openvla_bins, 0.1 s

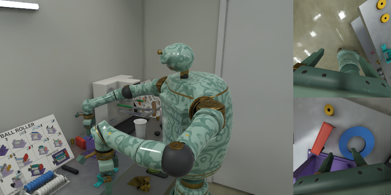R -394 256 1593, 0 96 28, 0 -28 96, 57. L -146 325 850, 1 96 28, -27 -27 93, 110. Base. Camera 1520, -1 -96 -28

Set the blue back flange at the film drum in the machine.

127 135 130 128 128 128 132 128 128 128 128 128 128 255 128 128 128
